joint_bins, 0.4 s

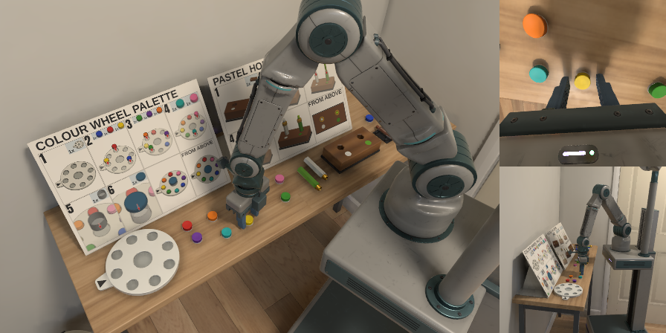R joints -32 37 -2 128 4 16 27, 394 196 21, 0 0 -100, 0 -100 0, 41. Torso joints 580. Base. Camera -2 668 893, 43 -52 -74, -77 -64 0

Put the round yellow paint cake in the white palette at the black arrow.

128 126 128 128 128 130 128 0 128 128 128 128
